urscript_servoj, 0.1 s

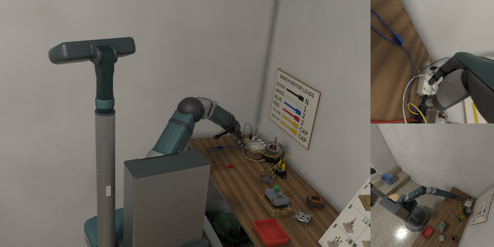R joints 59 41 79 5 -40, 430 -646 88, -14 -52 -84, 88 -46 14, 15, tips 15 26 124, 15 67 126, 7 43 74. Torso joints 510. Base. Camera -994 433 943, 81 -43 -40, -44 -89 7
servoj([1.0363, 0.7198, 1.3855, 0.0938, -0.7068])
rq_move(216)
set_thumb([0.015, 0.026, 0.124])
set_index([0.015, 0.067, 0.126])
set_middle([0.007, 0.043, 0.074])
set_torso([0.510])
set_base([0.000, 0.000, 0.0000])

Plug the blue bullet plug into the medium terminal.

servoj([0.9490, 0.7679, 1.3616, 0.0195, -0.9183])
rq_move(217)
set_middle([0.006, 0.043, 0.073])
set_base([0.000, 0.000, 0.0001])
